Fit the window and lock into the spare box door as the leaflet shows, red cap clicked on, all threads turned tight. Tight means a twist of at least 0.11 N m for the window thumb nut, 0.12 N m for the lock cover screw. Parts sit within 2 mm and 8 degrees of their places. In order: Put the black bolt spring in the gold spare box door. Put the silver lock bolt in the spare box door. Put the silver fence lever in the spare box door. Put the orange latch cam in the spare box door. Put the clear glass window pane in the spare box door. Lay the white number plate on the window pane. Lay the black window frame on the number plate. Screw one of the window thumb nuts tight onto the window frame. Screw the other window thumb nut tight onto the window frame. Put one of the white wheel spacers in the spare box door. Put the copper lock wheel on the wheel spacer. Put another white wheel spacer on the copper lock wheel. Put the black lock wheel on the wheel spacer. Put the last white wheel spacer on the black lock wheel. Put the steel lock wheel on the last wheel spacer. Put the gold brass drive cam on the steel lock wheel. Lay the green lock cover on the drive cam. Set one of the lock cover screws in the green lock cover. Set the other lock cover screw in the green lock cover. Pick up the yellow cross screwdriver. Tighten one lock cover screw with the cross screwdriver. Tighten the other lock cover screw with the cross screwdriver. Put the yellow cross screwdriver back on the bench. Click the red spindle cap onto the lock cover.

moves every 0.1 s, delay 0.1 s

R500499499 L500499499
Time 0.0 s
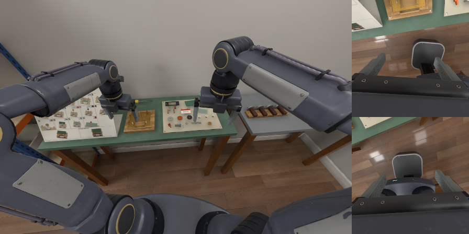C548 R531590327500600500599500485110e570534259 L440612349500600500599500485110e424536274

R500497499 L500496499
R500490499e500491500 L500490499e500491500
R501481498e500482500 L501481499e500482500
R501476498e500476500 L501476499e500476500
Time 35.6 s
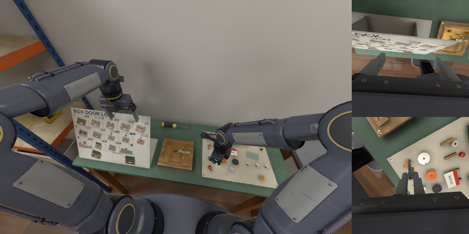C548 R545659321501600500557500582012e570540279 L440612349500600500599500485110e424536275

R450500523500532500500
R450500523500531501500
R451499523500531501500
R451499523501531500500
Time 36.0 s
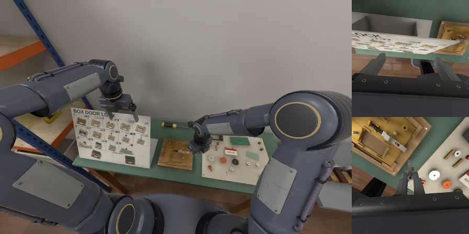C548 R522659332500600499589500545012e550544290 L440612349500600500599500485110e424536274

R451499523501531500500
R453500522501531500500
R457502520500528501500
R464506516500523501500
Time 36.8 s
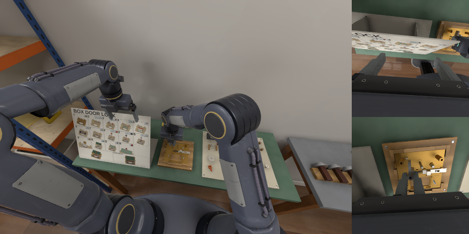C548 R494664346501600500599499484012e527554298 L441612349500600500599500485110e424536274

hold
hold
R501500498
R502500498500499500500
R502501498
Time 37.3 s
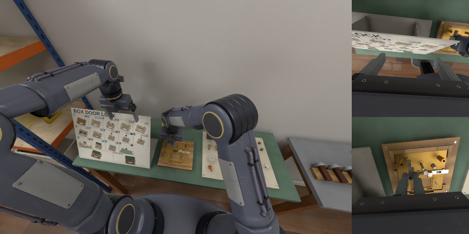C548 R494665346500600500599500484012e527554298 L440612349500600500599500485110e424536274

R501501498
R500501498
R500501499
hold
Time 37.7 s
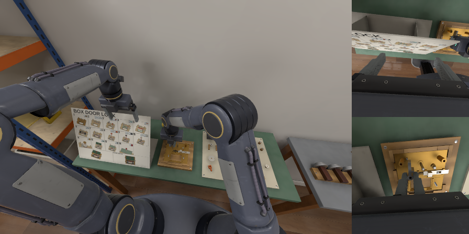C548 R494666346500600500599500485012e527554298 L440612349500600500599500485110e424536274

R501500499
R502500499
R502501499
R501502499
R500503499
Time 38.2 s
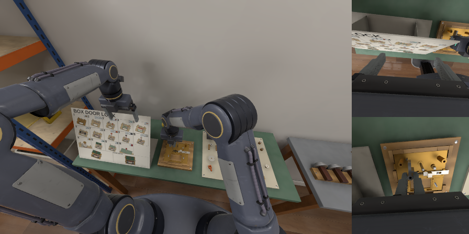C548 R494666346500600500599500485012e527555299 L440612349500600500599500485110e424536274

R500504499
R501505499
R501505499
R501505498
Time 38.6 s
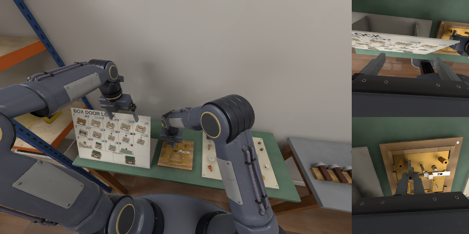C548 R494668346500600500599500485012e526555299 L440612349500600500599500485110e424536274

R500505498
R501505499
R500505499
R501505499
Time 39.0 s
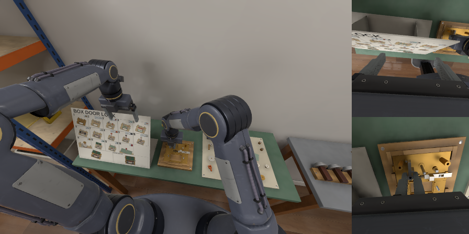C548 R494670346500600500599500485012e526556300 L440612349500600500599500485110e424536274

R501503499
hold
hold
hold
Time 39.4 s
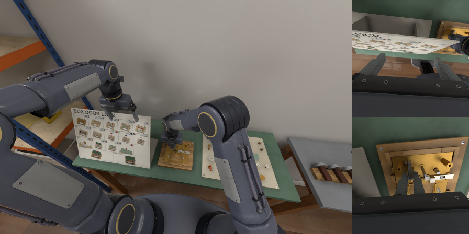C548 R494672346500600500599500485012e525557301 L440612349500600500599500485110e424536274

R500500499500500500510
R500500499500500500505
hold
R501499499
hold
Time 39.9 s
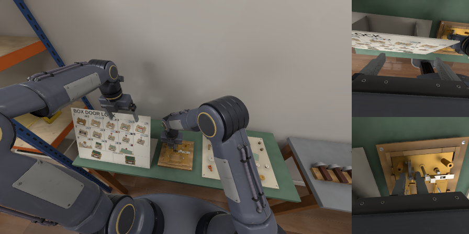C548 R494672346500600500599500485020e525558301 L440612349500600500599500485110e424536274

hold
R501495499
R501487499
R503479497
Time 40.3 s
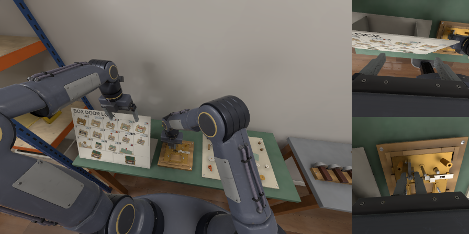C548 R494670346500600499599500485017e526556300 L440612349500600500599500485110e424536274

R508474495500499500500
R519479490500496500509
R534488483500493500500
R546496476500491500500
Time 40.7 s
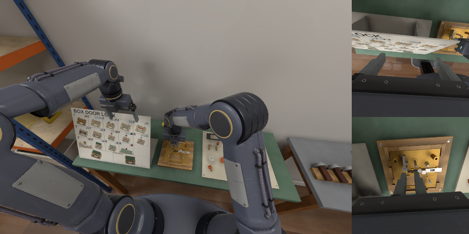C548 R501662342500600500599500490017e533550295 L441612349500600500599500485110e424536274

R552499473500490500500
R553499472500490500500
R553499473500490500500
R553499473500490500500
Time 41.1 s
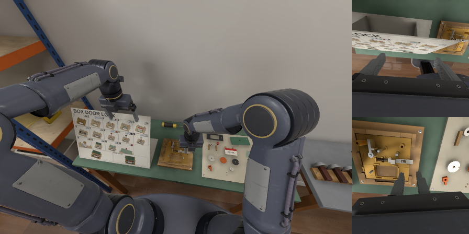C548 R519662333500600500600500502026e544544291 L440612349500600500599500485110e424536274

R552500473500490500500
R548506474500491500500
R542517478500492500500
R529523485500495499500
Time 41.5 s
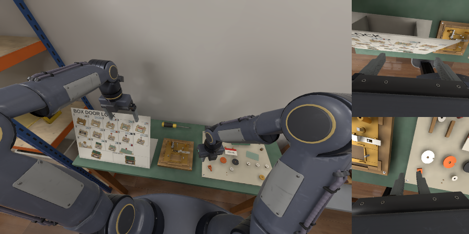C548 R539664322499600500599501516026e558540283 L440612349500600500599500485110e424536275

R515523492
R504516497500499500500
R501508499
hold
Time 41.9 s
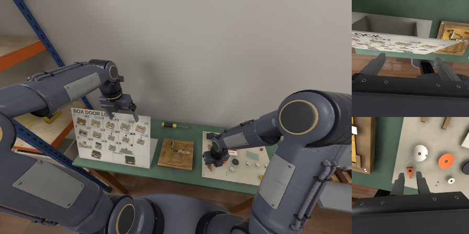C548 R545672319500600500598500520026e560543288 L440612349500600500599500485110e424536274

R500499499
hold
hold
R500503500
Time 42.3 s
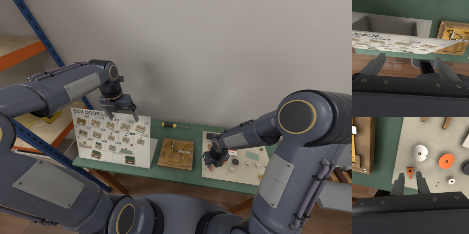C548 R545672319500600500598500520026e560543288 L440612349500600500599500485110e424536274

R500508500
R500513500
R500514500
R500512500
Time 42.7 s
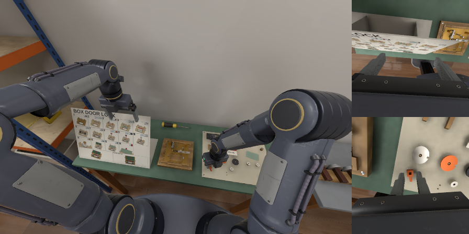C548 R545677320500600500598500520026e558546293 L440612349500600500599500485110e424536274

R500508499
R500504499
hold
R500500499
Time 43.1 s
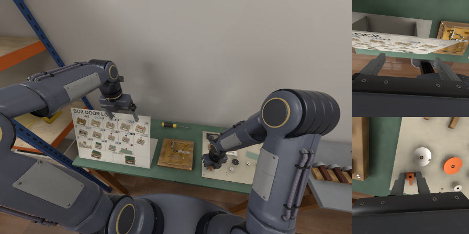C548 R545679320500600500598500520026e557547295 L440612349500600500599500485110e424536274

R500500499500501500482
hold
hold
hold
hold
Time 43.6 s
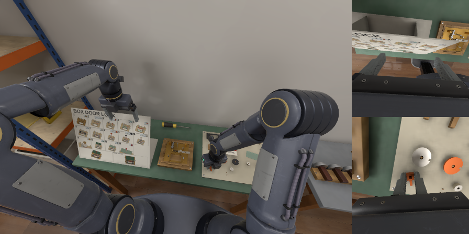C548 R545679320500600500598500519016e557547295 L440612349500600500599500485110e424536274

hold
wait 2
R501491499
R500481499
R497468501
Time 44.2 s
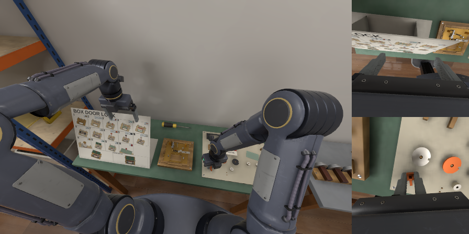C548 R545676320500600500598500519015e559545292 L440612349500600500599500485110e424536274

R492461504500502500500
R481465513500505500500
R469475521500509500500
R458487528500511499500
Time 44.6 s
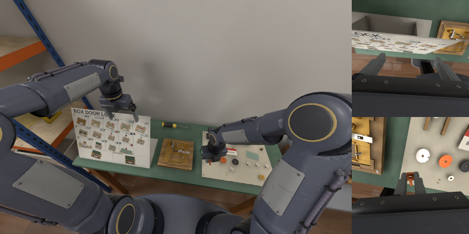C547 R537662325500600500599500512015e558540284 L440612349500600500599500485110e424536275

R455496530500512500500
R453500531500513500500
R454501530500513500500
R458506527500512500500
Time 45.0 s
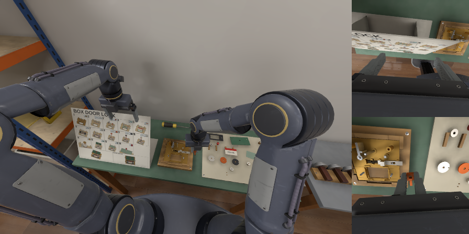C548 R519662338501600499600499494015e544545292 L440612349500600500599500485110e424536274

R466512522501510501500
R480517513501506501500
R492517505
R499511501
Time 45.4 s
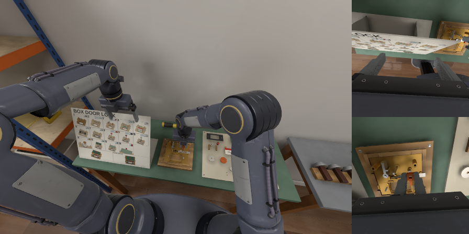C548 R509667344500600500599499484015e536551297 L440612349500600500599500485110e424536274

R501504499
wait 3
R501500499
hold
R501501499
